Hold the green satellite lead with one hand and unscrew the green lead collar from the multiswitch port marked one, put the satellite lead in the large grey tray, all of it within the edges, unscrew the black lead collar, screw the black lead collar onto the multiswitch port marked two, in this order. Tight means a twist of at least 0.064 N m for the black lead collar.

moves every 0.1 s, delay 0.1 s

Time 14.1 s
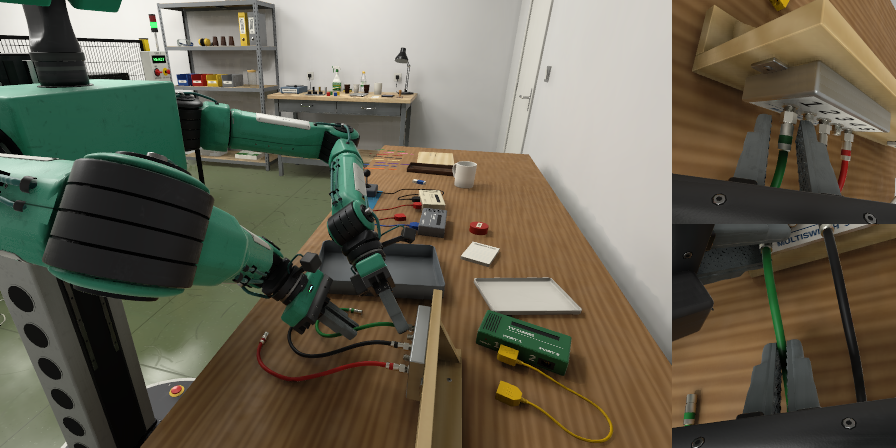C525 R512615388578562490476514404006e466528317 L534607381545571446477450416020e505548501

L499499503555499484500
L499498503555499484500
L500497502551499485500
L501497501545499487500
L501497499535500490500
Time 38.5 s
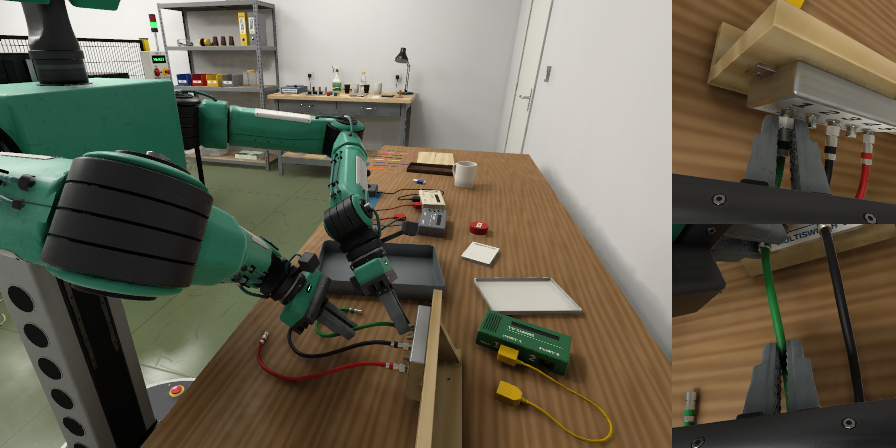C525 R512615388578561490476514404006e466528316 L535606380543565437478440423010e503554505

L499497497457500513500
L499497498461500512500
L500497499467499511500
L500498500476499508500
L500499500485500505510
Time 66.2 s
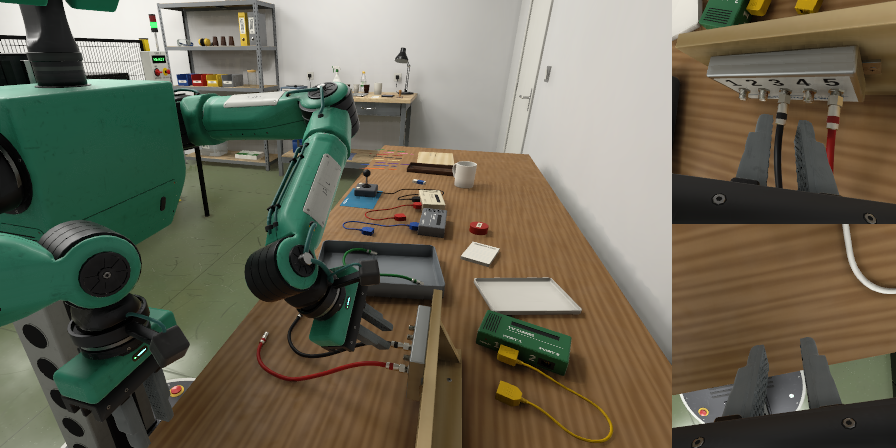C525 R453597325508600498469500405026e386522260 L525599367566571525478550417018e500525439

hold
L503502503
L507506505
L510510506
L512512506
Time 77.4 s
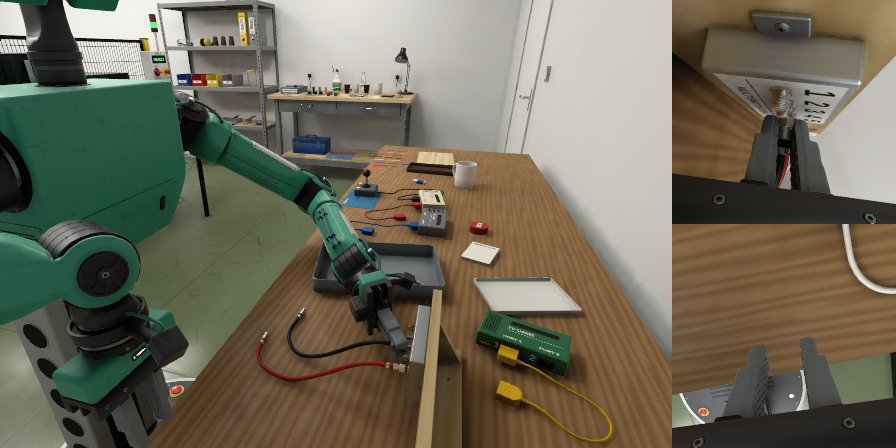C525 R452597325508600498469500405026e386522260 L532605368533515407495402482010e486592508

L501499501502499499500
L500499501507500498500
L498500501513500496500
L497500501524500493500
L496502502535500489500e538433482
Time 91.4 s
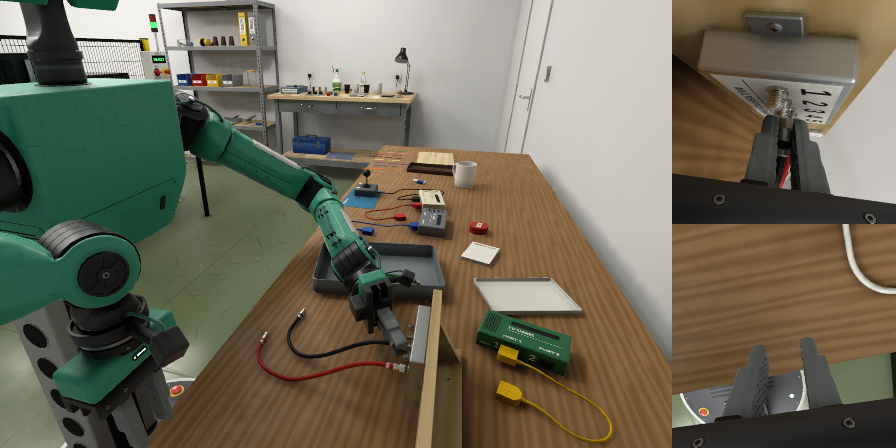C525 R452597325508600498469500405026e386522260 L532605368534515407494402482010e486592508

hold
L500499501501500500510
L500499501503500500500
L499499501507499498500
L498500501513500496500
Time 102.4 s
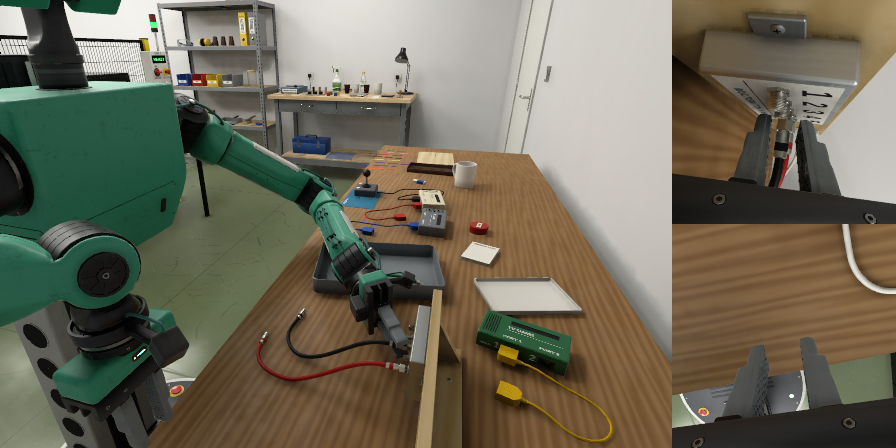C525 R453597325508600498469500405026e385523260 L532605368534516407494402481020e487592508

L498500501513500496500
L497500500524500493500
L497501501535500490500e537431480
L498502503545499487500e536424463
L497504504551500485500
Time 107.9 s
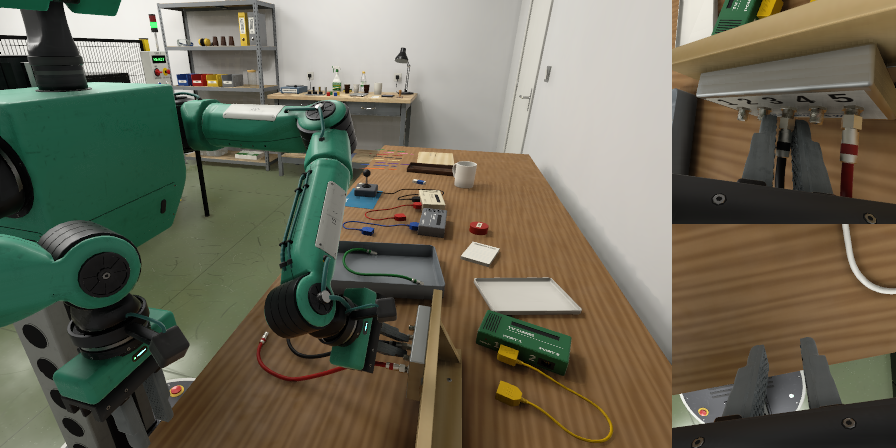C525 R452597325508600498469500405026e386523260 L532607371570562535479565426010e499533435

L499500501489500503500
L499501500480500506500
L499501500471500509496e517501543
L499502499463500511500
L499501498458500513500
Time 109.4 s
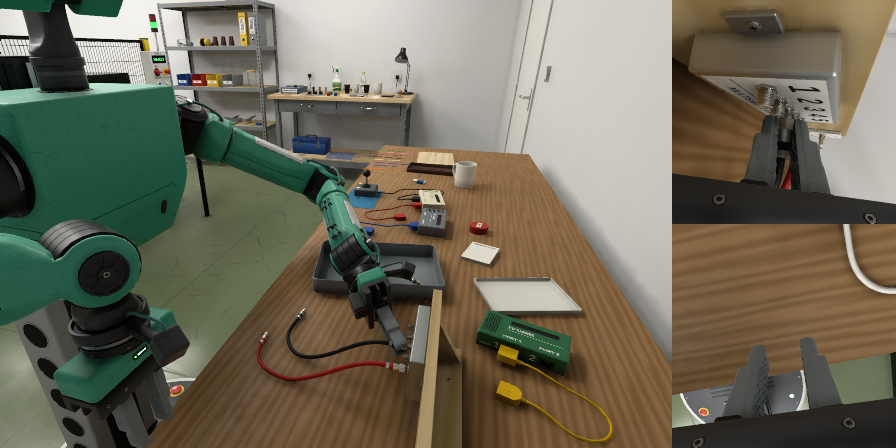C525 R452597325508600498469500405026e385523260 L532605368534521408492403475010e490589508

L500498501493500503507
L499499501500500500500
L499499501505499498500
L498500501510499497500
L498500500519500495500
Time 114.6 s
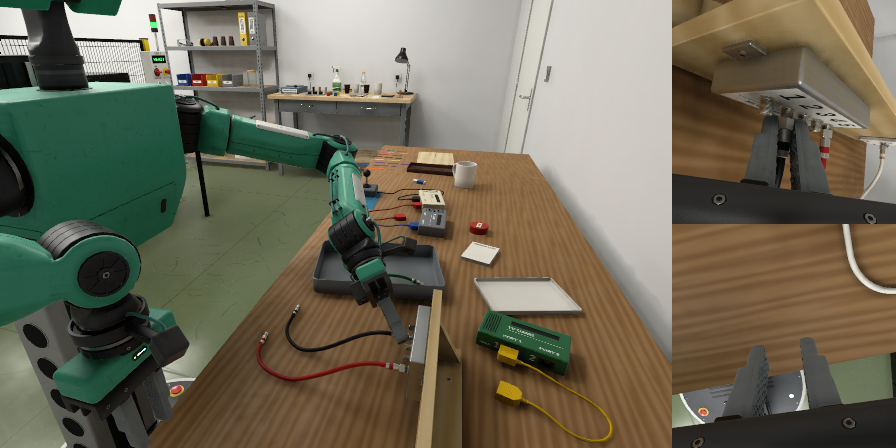C525 R452597325508600498469500405026e385523260 L533606374539553425482424437010e501563506

L501500501505500498500
L501500501511500496500
L501501501520500494500
L501501502527500492500
L501501502533500490500
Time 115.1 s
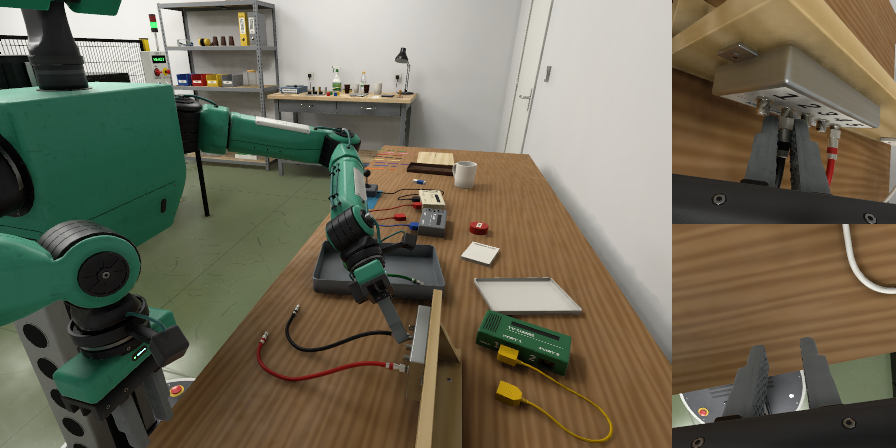C525 R452597325508600498469500405026e385523260 L533606374541563434479436426010e505555501

L501501503537500488500
L502501503539500487500
L502500503540500487500e497466431
L502499504540501488500
L501499504539501488500
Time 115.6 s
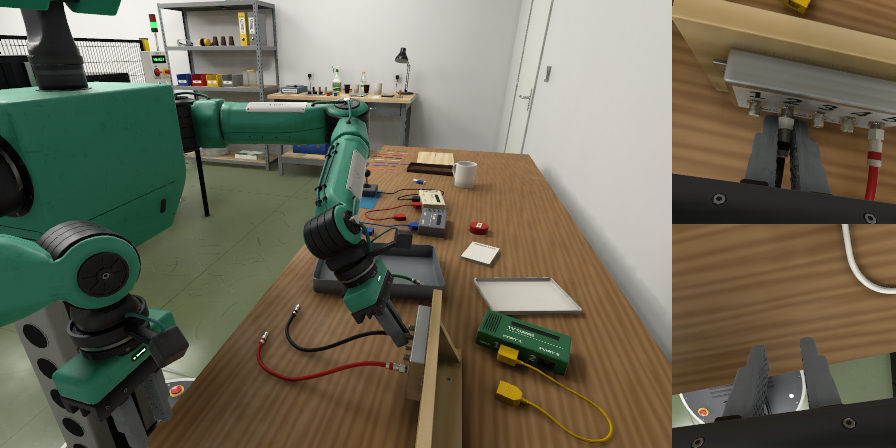C525 R452597325508600498469500405026e385523260 L533607375556582487474503403010e508534470

L501498503535500489500
L501498503530500490500
L501498502521501493500
L500498502513501496500
L498498502506501498500
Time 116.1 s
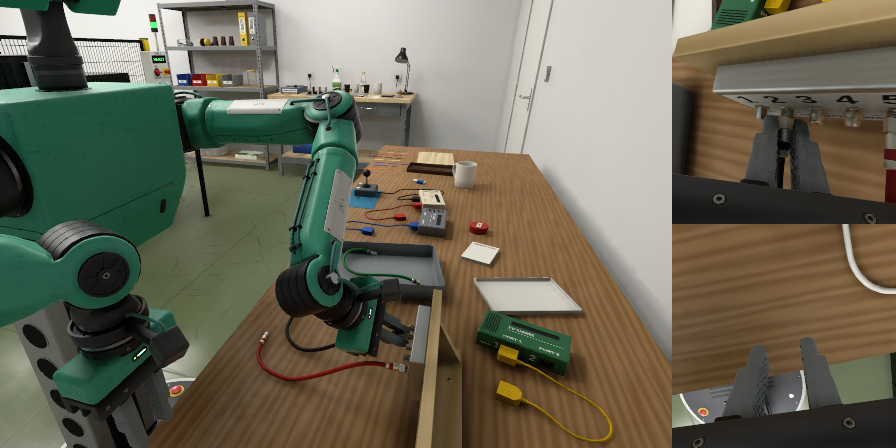C525 R452597325508600498469500405026e386523260 L534607377569564534480562425010e500530440

L496498502
hold
hold
L498499502
L499499501500500500510
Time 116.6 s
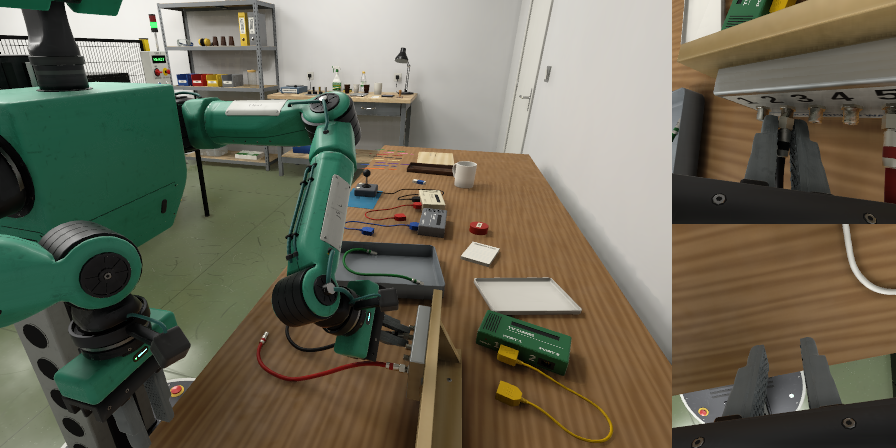C525 R453597325508600498469500405026e385523260 L534607377570562536480565427010e500529439

hold
L499499501498500501500
L498499501493500502500e503497507
L497500501486500504500
L497500501475500507500
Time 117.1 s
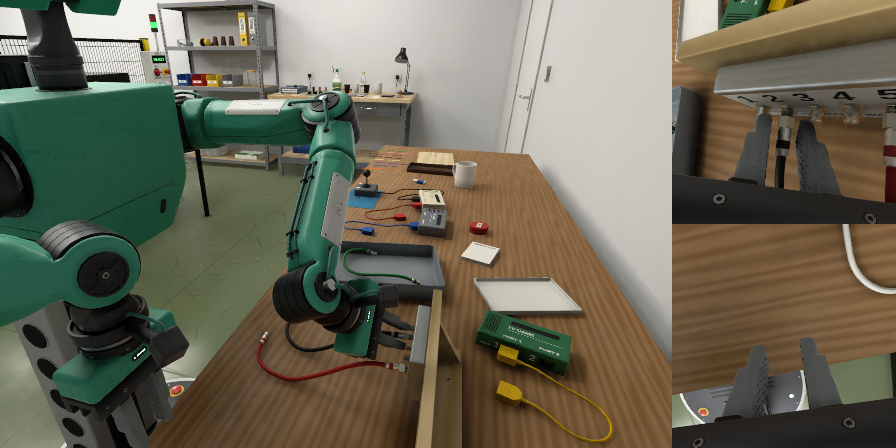C525 R452597325508600498469500405026e385523260 L533607377569564533479562424020e501529441

L498501500465500511500
L498501499455500514500
L498500498449500516500
L499499497447501516500
L499498497446501516500
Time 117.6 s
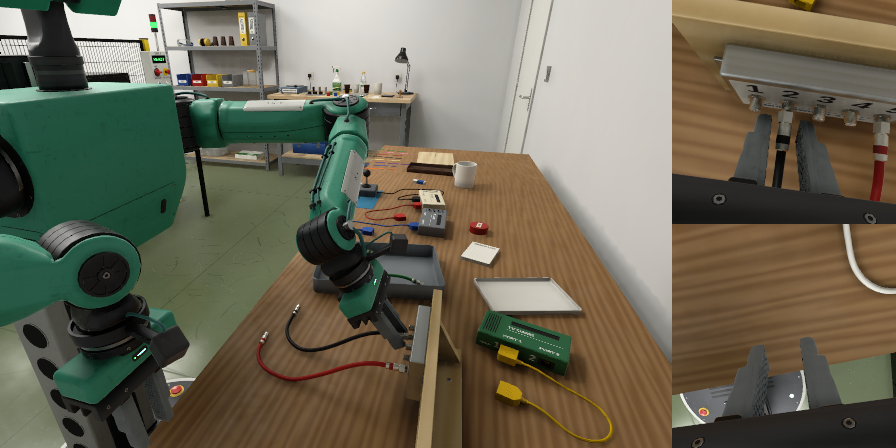C525 R452597325508600498469500405026e385523260 L532607375552581473474485405020e509540484

L499497496445501516500
L500495497446501516500e473573563
L501496499452501514500e467575544
L501496501459501512500e463574527
L500498501469500509500e467562513
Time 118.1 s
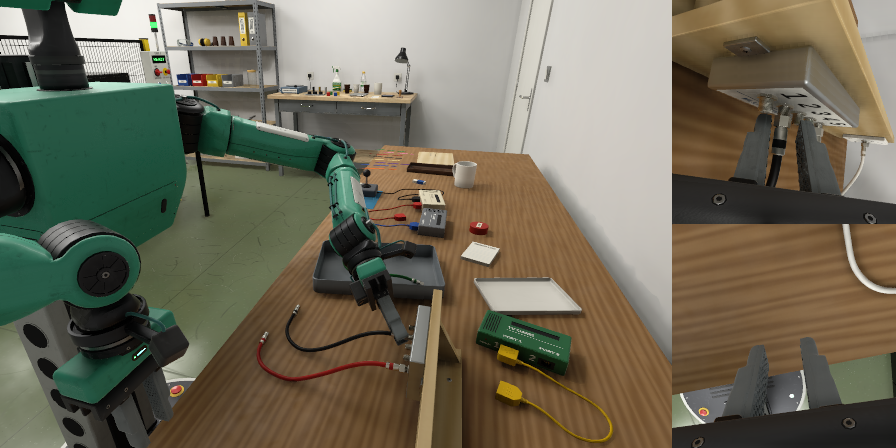C525 R452597325508600498469500405026e385523260 L533605373535536414488410458020e494577512

L501499502480500505492
L500500501490500502500
L500500501498500500494
L499500500505500498495
L499499500510500497500
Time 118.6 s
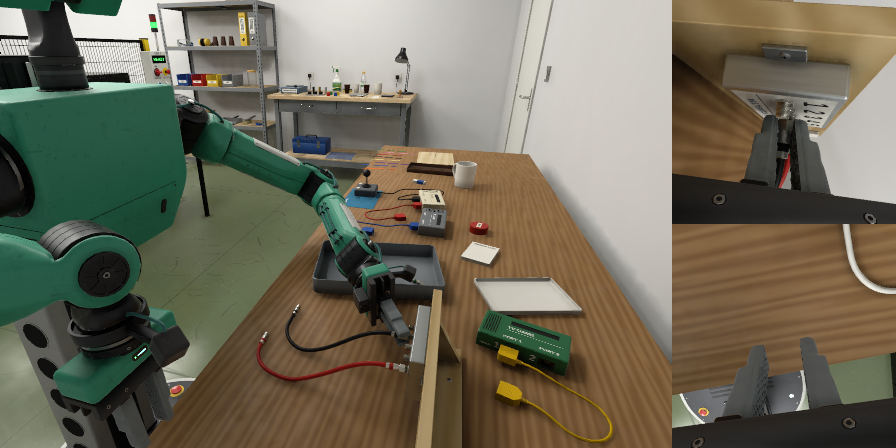C525 R453597325508600498469500405026e385523260 L534605374534517407494402480010e489585513

L499500499518500494500e524458493
L499501500528500491496
L499502500536500488500e534425471
L499503500541500486500e528428458
L499503501543500486500
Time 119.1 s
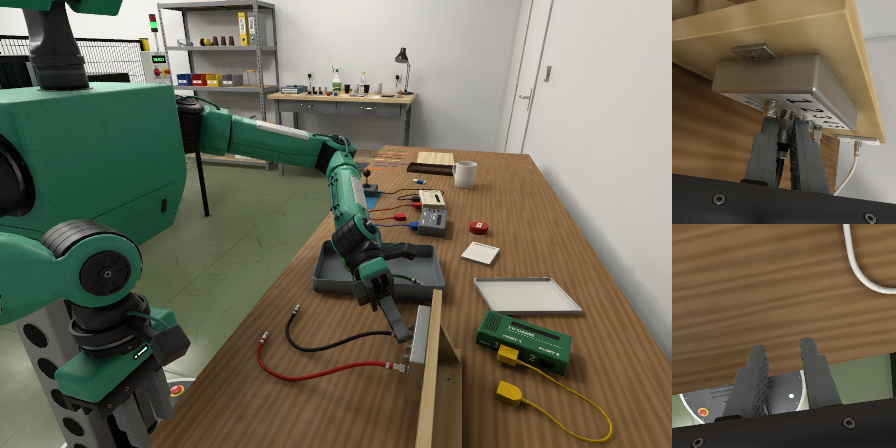C525 R452597325508600498469500405026e385523260 L534606374539554426483425436010e505552502

L500503502544501487500
L500503503544501487500
L500502503544501486500
L500502504544501486500
L500501504543501487500
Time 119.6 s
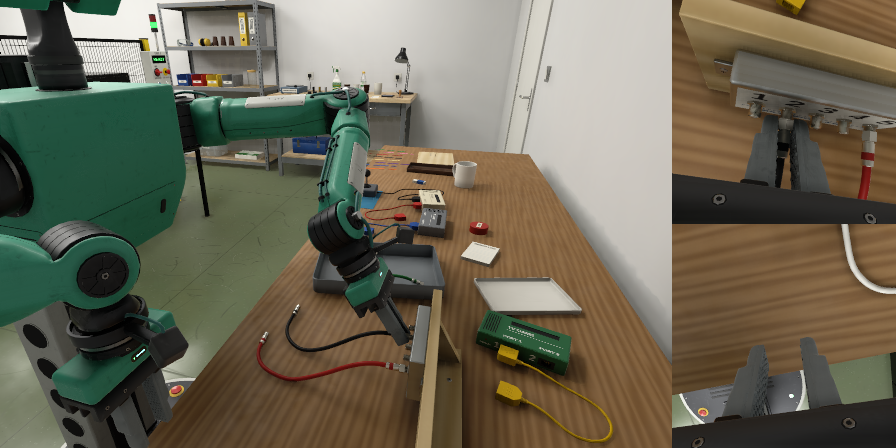C525 R452597324508600498469500405026e385523260 L534607375557581487474502404010e507525464

L500500504539500488500
L500500504534500490500e479499439
L500500504525500493500
L499500503516500495510
L499500503
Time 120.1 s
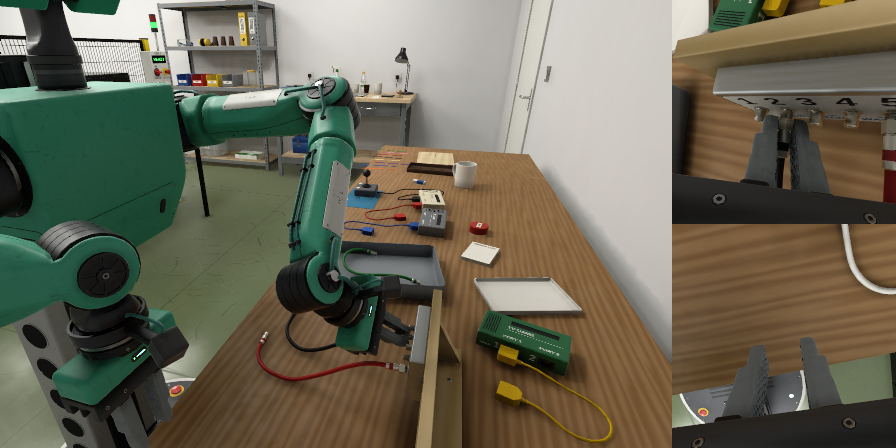C525 R452597324508600498469500405026e386523260 L534606376569564533480562424012e498523437

L499499502500500500500
L498499501494500502500
L496500500488500504500
L496501500477501507500
L497501500466501511500
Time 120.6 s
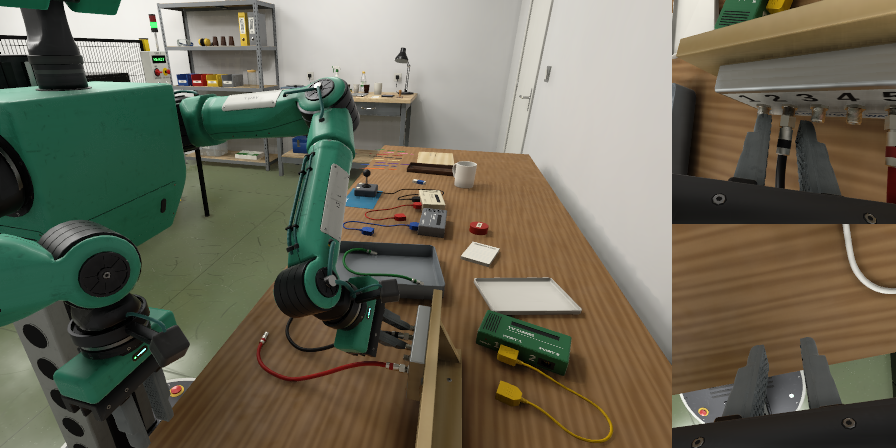C525 R452597325508600498469500405026e386523260 L533607376567569527478554419020e502523445

L498501499456500514500e522511576
L498501498449500515500
L498499497446501516500
L498498497446501516500
L499497497450501515500
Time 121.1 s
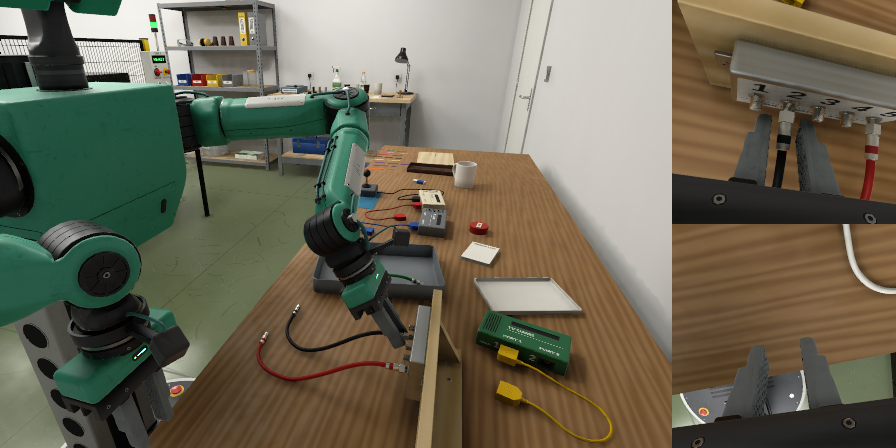C525 R452597325508600498469500405026e385523260 L532607375549577459475467409020e508539490

L500497497454501514500e483567560
L501496498457501513500
L501496499460500512500e469577535
L501497501465500510500e466575522
L501499502474501507500
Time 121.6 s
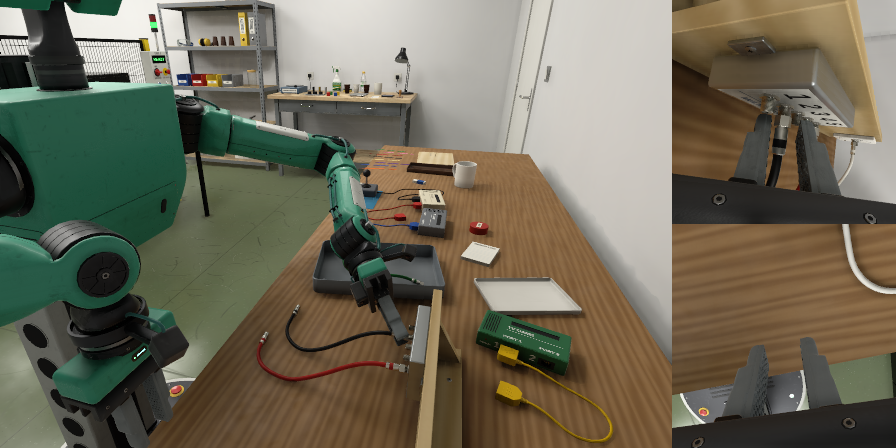C525 R452597325508600498469500405026e385523260 L533605373535533412490408461020e495575512

L501500502483500504492
hold
L499500500499500500494
L499499500505500498495
L499500500511500496500
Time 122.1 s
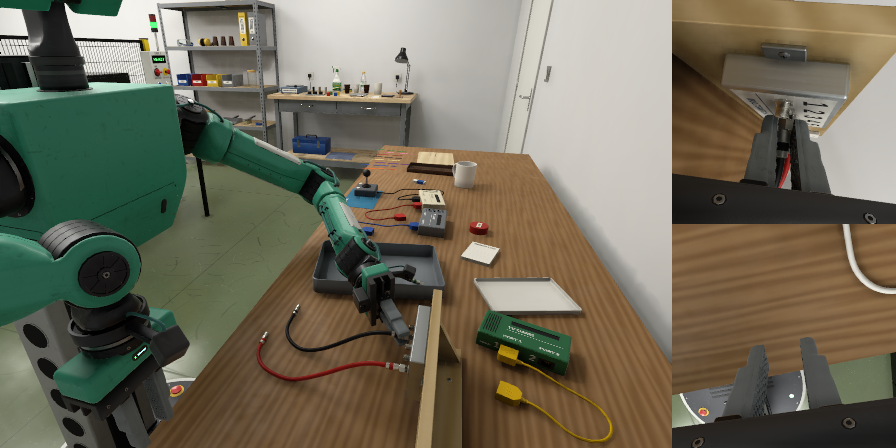C525 R452597325508600498469500405026e385523260 L534605374534517407494402480011e489586513

L499500500521500493500e528447490
L499501500530500491496e533431480
L500502500537500488500e531429467
L500503501541500486500e525433454
L500503501544501486500e519435442
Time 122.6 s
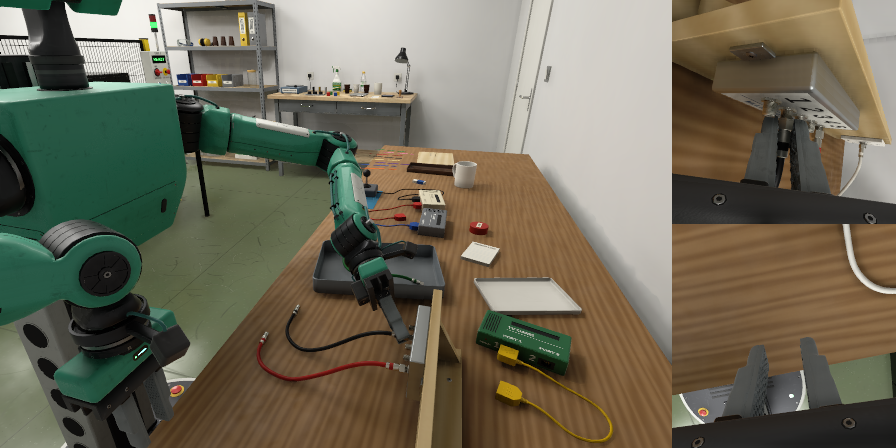C525 R452597325508600498469500405026e385523260 L533606374540556428482427434010e505550501

L500503502544501486500
L500502503544501486500
L501502504544501487500
L501502504544501487500
L501501504543500487500
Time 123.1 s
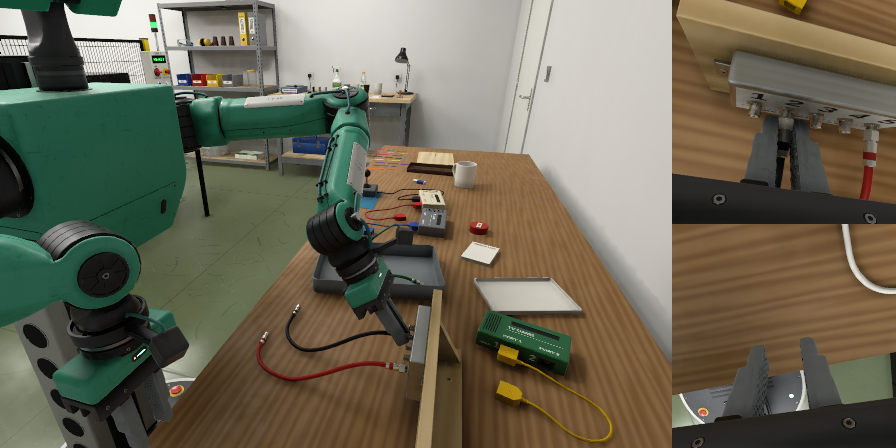C525 R452597325508600498469500405026e385523260 L534607375557582489474505404010e507525463

L500500504539500488500
L500500504533501490500
L500499504523501493500
L500499503514500496500
L500500503507500498500
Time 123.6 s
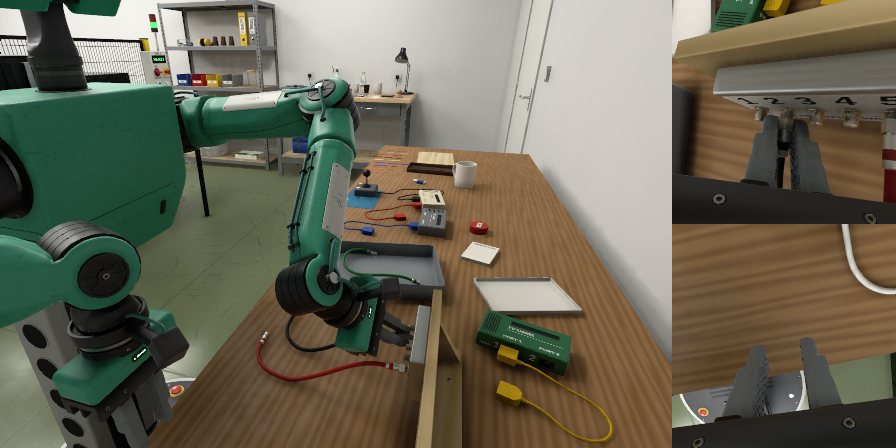C525 R452597325508600498469500405026e386523260 L534606376569564533479562425010e499524437

hold
hold
L499500502499500501510
L499500502497500501500
L498500502493499502500e503497507
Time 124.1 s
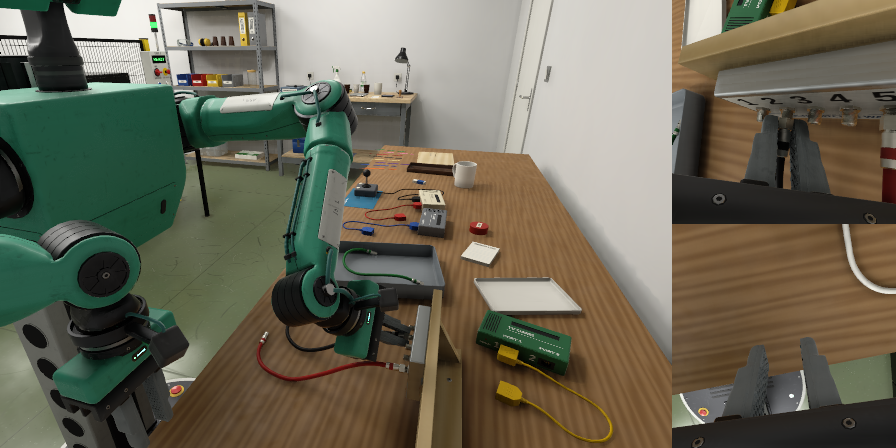C525 R452597325508600498469500405026e386523260 L534607376570562535480564426020e499524437

L497500501487500504500
L497501501476500508500
L497502500465500511500
L498501499455500513500
L498500498449501515500
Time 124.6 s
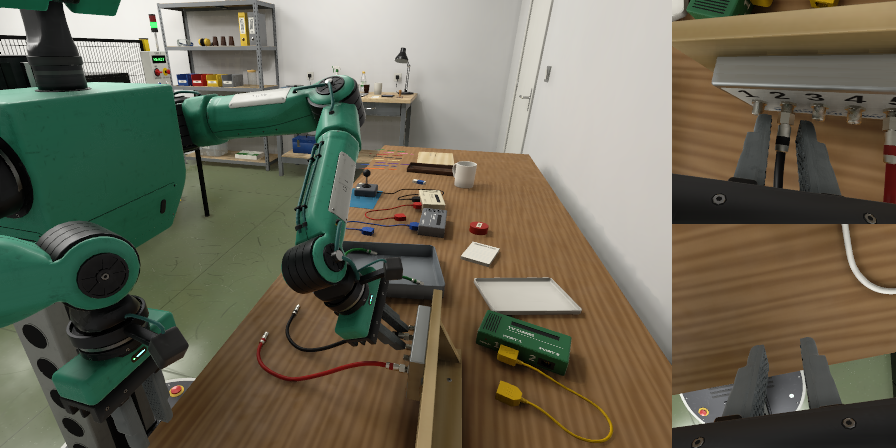C525 R452597325508600498469501405026e386523260 L533607376561579505474525407020e506525462

L498498497446501516500
L498498497446501516500
L499497497450501515500
L500497498454501514500e482566559
L501496498458501513500
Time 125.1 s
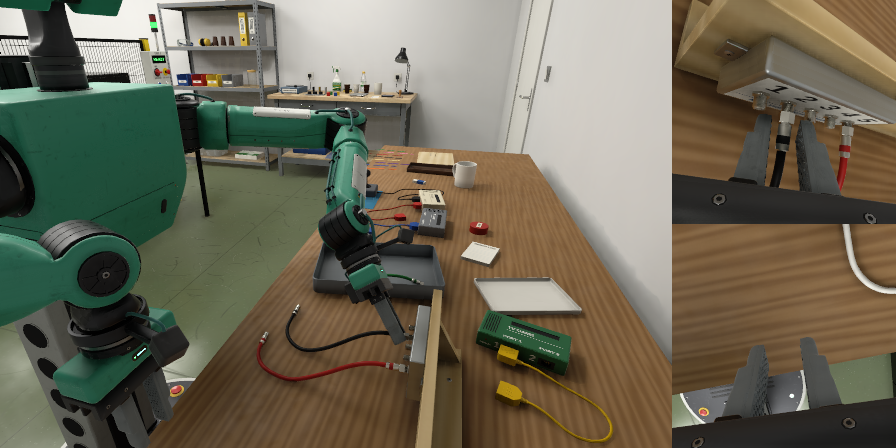C525 R452597325508600498469500405026e385523260 L533606374541561432480434428020e504553503

L501497500461501511500e469577533
L501498501465500509500e465576521
L501499502474500507500
L500499501484500505492
L500500501
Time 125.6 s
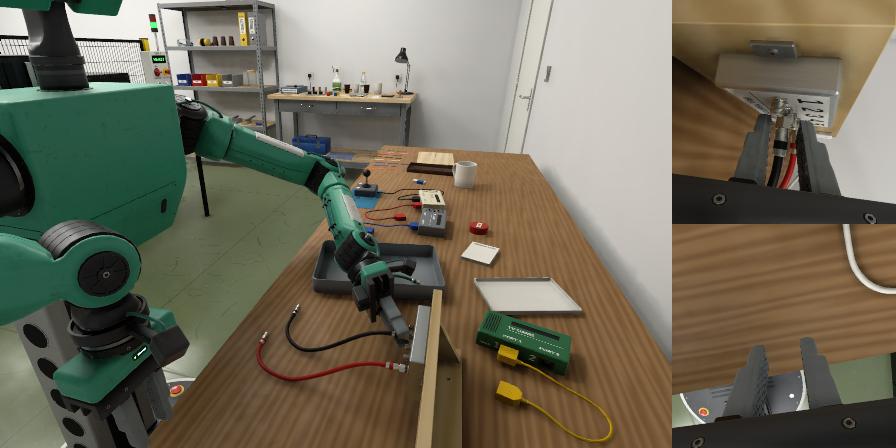C525 R452597325508600498469500405026e385523260 L534605374534519408494403478017e489585513

L499500500500500499495
L500500500506500497500
L499499500513500496500e519467496
L499500500522500493500
L500501500531500490496e533432479
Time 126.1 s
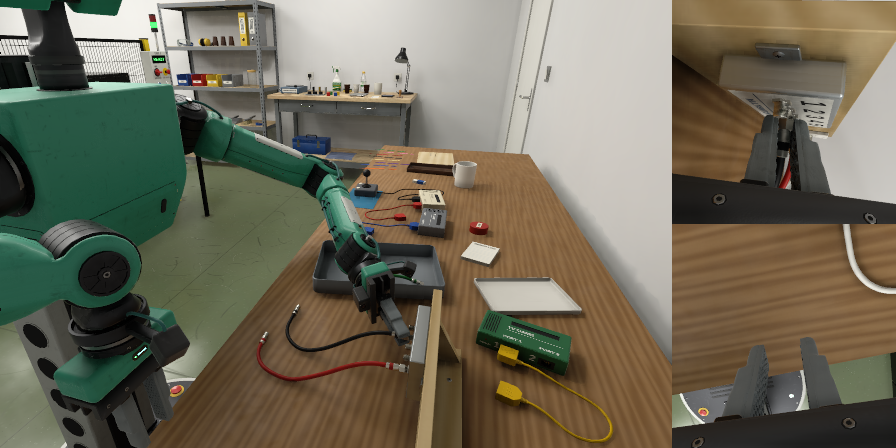C525 R452597325508600498469500405026e385523260 L534605374534524409492404472010e493579513

L500502500538500488500e529434467
L500502501542500486500
L500503501543501486500
Re501499500 L500502502543501486500e510444434
L501502503544501486500
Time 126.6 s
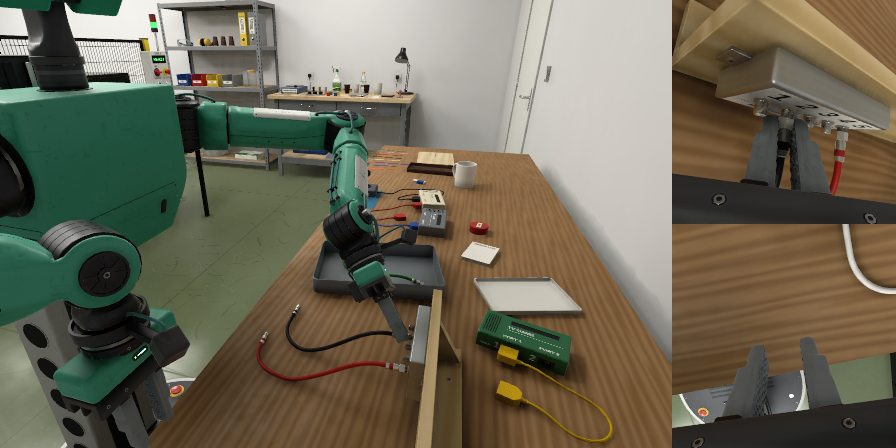C525 R452597325508600498469500405026e385523260 L533606374546574451477456413010e508536487

L501502504544501486500
L501501504544501486500
L501501504543500487500
L501500504539500488500
L500499504532501490500
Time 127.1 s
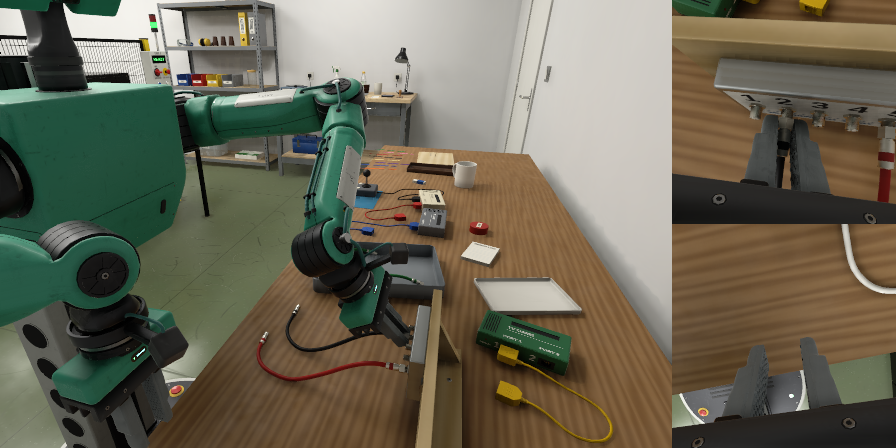C525 R452597325508600498469500405026e386523260 L534607376564575516476539411010e502523447

L500499503522500494500
L500499503513500496510
hold
L498500501498501501500e500498500
L497500500492500503500
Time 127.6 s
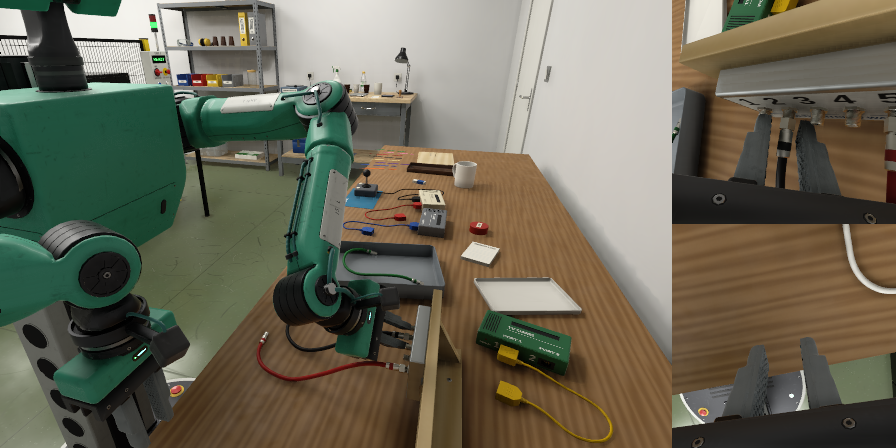C525 R453597325508600498469500405026e386523260 L534607377570562536480565426020e499524437

L497500501485500505500
L497501501473500508500
L497501500462500511500
L498501499453500514500
L498500498448501516500
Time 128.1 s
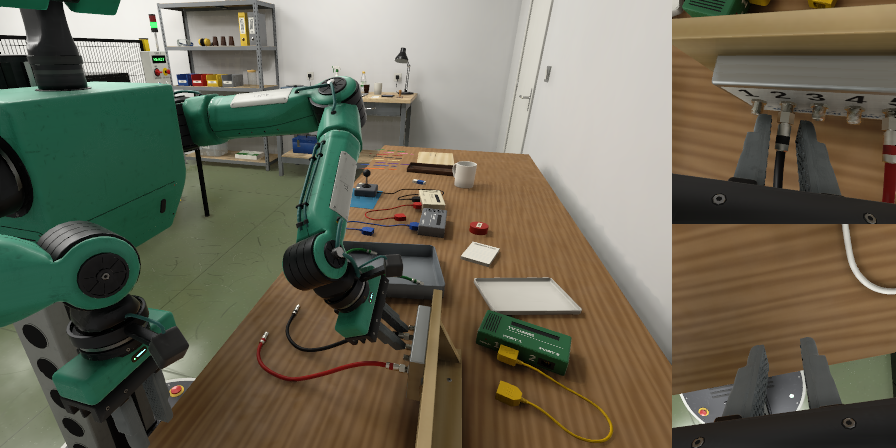C525 R452597325508600498469501405026e386522260 L532607376560580501474521406020e507526464

L498498497446501516500e508543591
L498497496447501516500
L499497497451501515500
L500497498455500513500e480572557
L501496499458500512500
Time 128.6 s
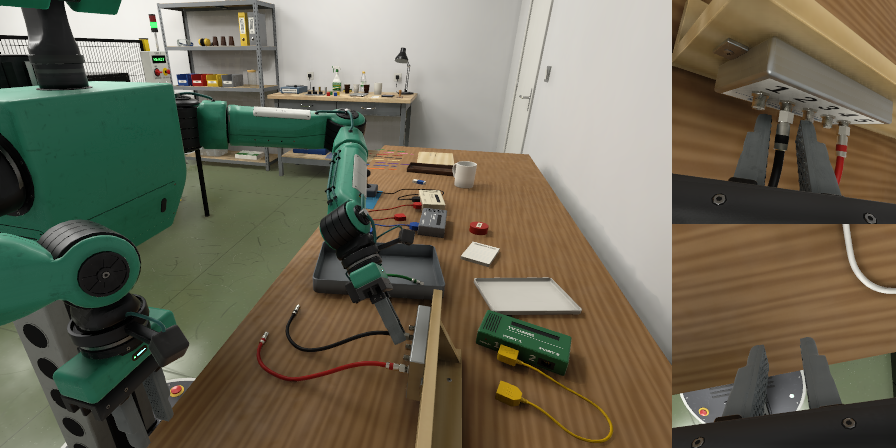C525 R452597325508600498469501405026e385523260 L533606374540559430481431430020e504555504

L502497500461501511500e468576530
L502498501467501509500
L500499501477500506500
L500499501486500503492
L500499501494500501500
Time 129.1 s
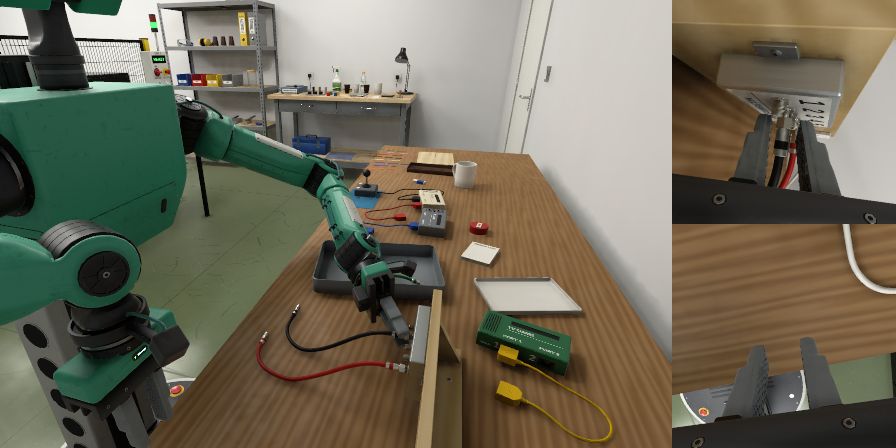C525 R452597325508600498469500405026e385523260 L533605374534518408494402479020e489586513

L499500501501500499494
L499500500507500498500
L499500500514500496496
L499500500524500492500e531441488
L500501500533499489496e533430477
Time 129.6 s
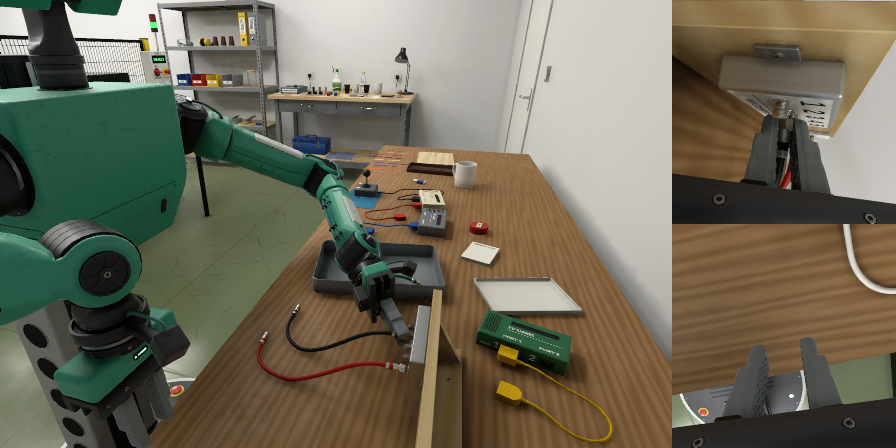C525 R453597325508600498469500405026e385523260 L534605374535529411491406466010e497571512

L500502500539500488500e529432466
L500503501542501487500
L500503502543501486500
L500502503544501486500
L501502503544500486500
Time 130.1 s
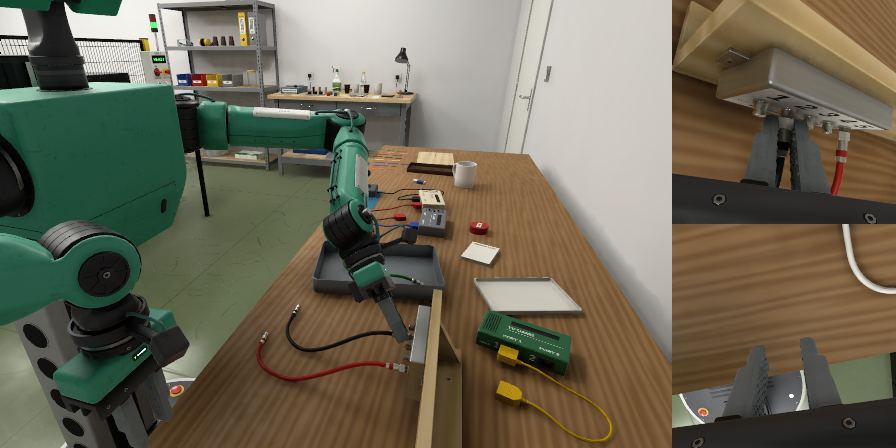C525 R452597325508600498469500405026e385523260 L534606374547575453476459412010e509535485

L501502504544500486500
L501501504544501486500
L501500504542501487500
L500500504538500489500
L500499504530500491500
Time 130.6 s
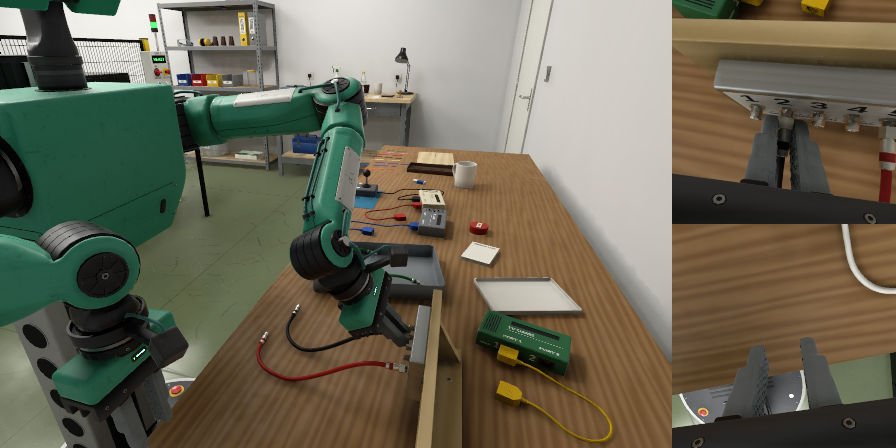C525 R452597324508600498469500405026e386523260 L534607376563576512476535409010e504523452

L500499503520500494500
L500499503511500497500
L500500502505500499500
hold
L500500502500500500500
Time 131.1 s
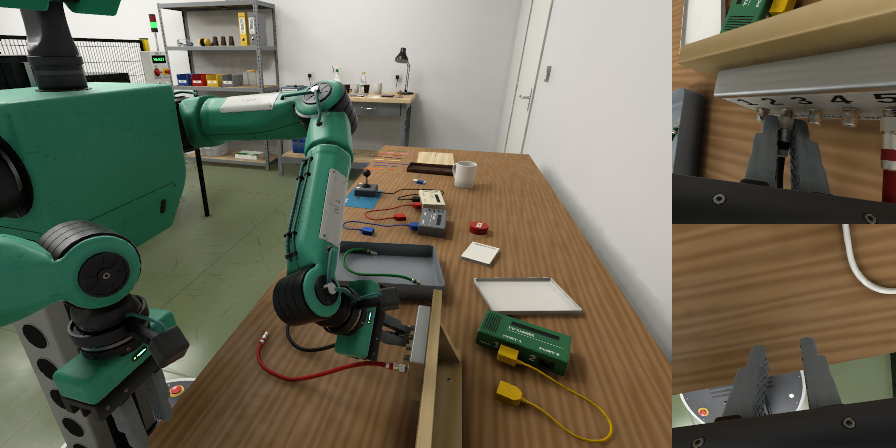C525 R452597325508600498469500405026e386522260 L534606376570562536480565427010e498525436

hold
L499500502499500500510
hold
L499500501496500501500
L497500501491500503500
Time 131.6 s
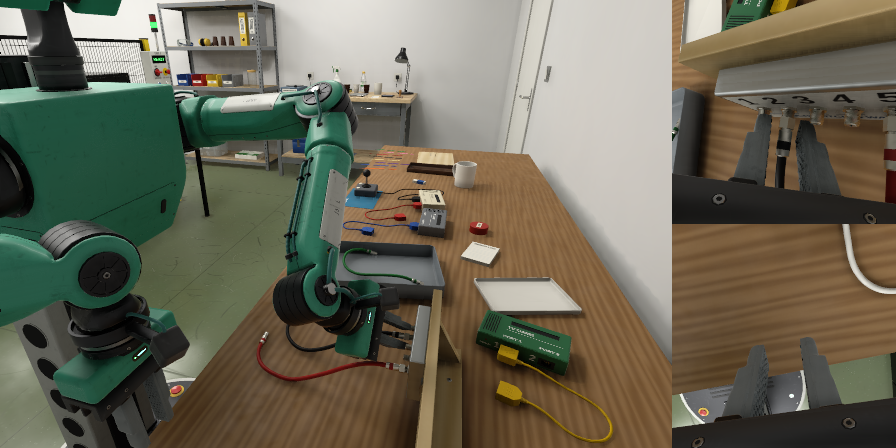C525 R453597325508600498469500405026e386523260 L534607377570563535480563425020e499524437

L496500501482500506500
L497500501471500509500e517497545
L498501500461501512500
L498500498452501514500
L498500497447500516500
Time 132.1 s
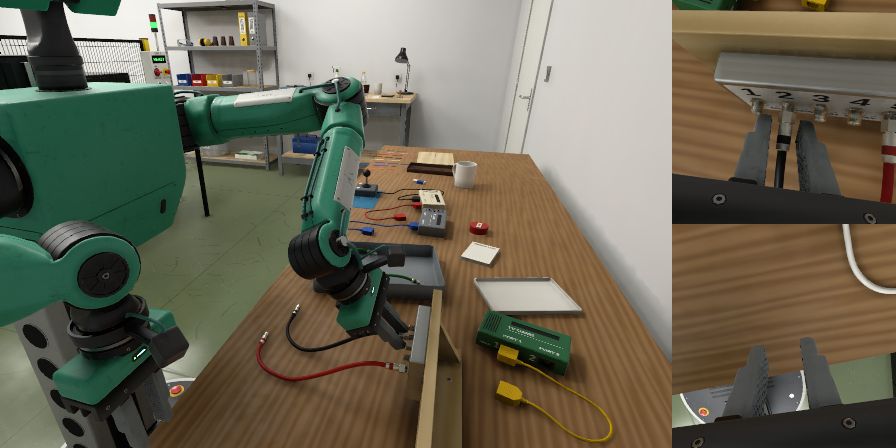C525 R452597325508600498469501405026e386523260 L533607376559580498474517405020e505524457

L498498497446500517500
L498497497448501516500
L499497497452501514500
L500497498455501513500e479569553
L501497499459501512500
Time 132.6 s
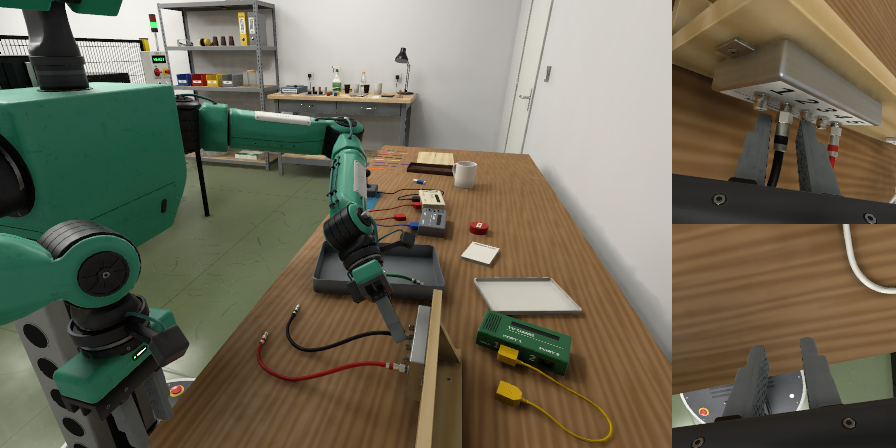C525 R452597325508600498469500405026e385523260 L533606373539552424483423438020e503557505

L501497500462500510500e467577527
L501498501469500508500
L500499501478500506492
L500499501488500503500
hold
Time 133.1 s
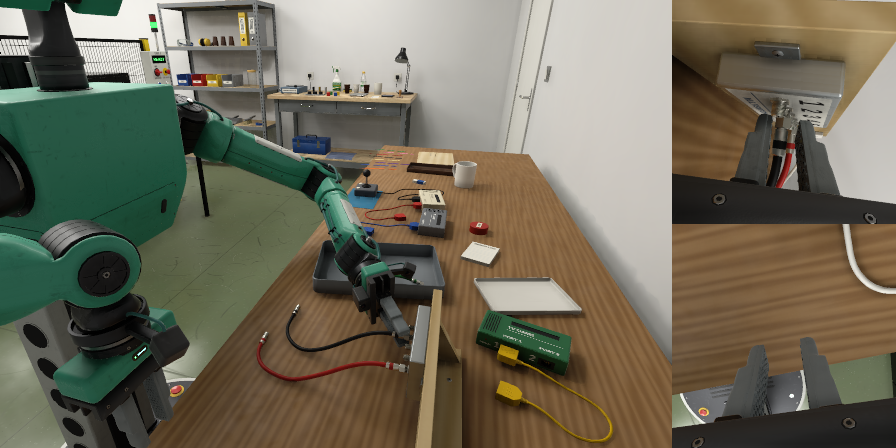C525 R452597325508600498469500405026e385523260 L534605374534517407494402480012e489586513

L500499500502500499495
L500500500508500498500
L499500499516500495500e524457494
L499501500526500491500e531439486
L500501500534500489496e532431475
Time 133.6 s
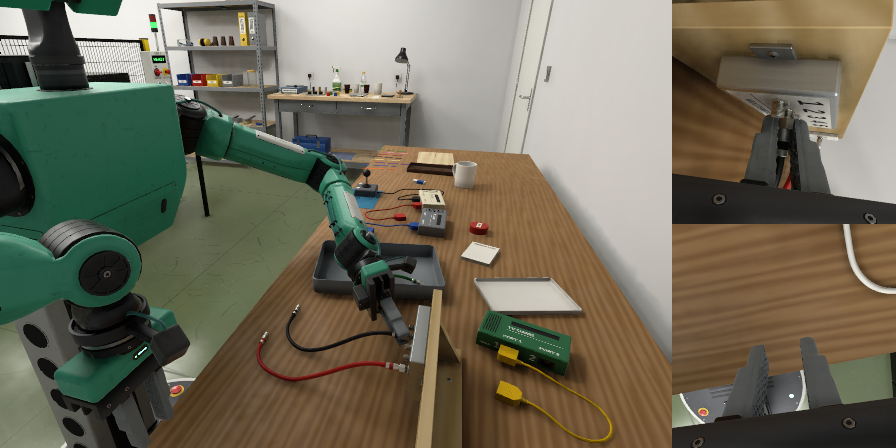C525 R453597325508600498469500405026e385523260 L534605374536535413489410459010e498570511

L500502500540500487500e528433462
L500503501543500486500
L501503502544501486500
L501503502544501486500
L501502503544501486500
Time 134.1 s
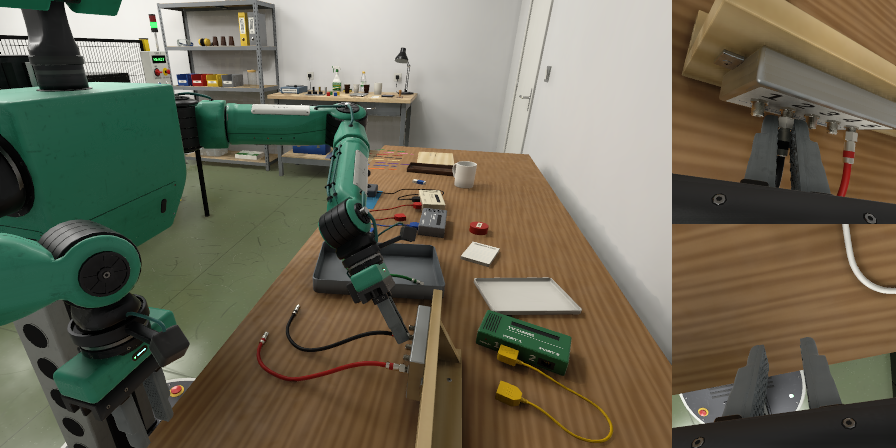C525 R452597325508600498469500405026e385523260 L533606375549578462475471408010e509534484

L501502504545501486500
L501501504545501487500
L501500504541500488500
L501500504536500489500
L501499504528501492500
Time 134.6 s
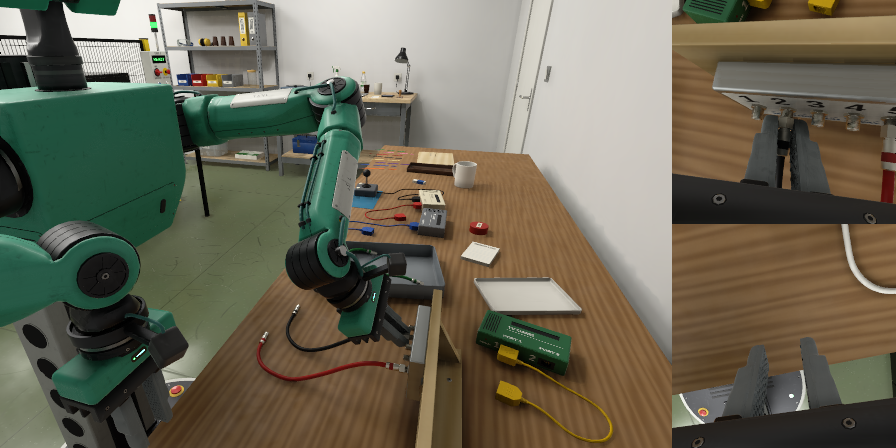C525 R452597325508600498469500405026e386523260 L534607376566571524478549416010e502524445

L500499503519501494510
L500500503510500497500
L499500502502500499500
L498499501496501501500
L497499501490501503500
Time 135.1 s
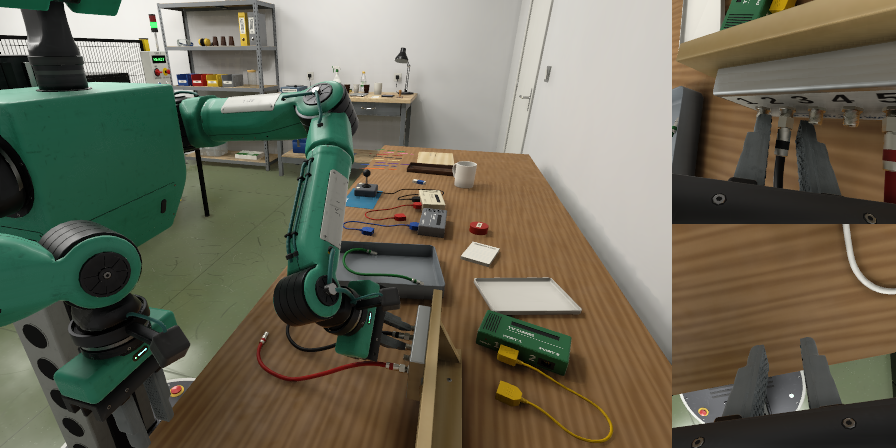C525 R452597325508600498469500405026e386523260 L534607376569564534480563425020e499524438

L497500501480500506500
L497501501469500510500e518498549
L498501500459500513500
L498500498451500515500
L498499498447501516500
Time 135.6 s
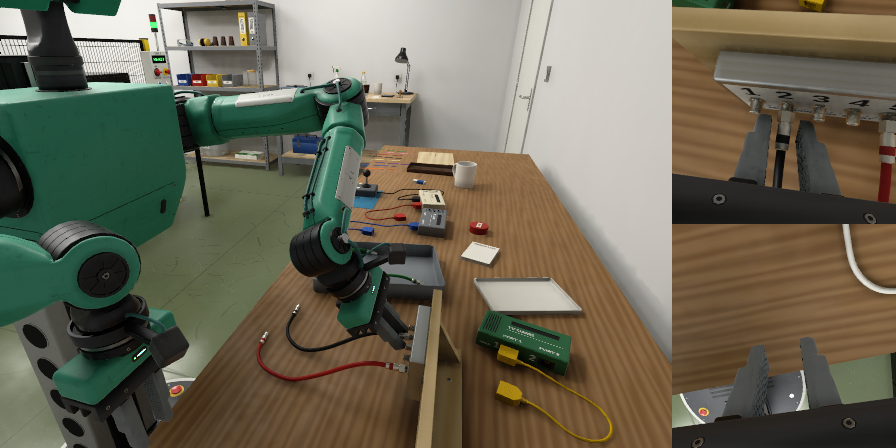C525 R452597325508600498469501405026e386523260 L532607375556582488474503404020e508527468

L498498497446501516500
L499498497448500515500
L500497498452500514500
L500497498456501513500e477571551
L501497499460501512500
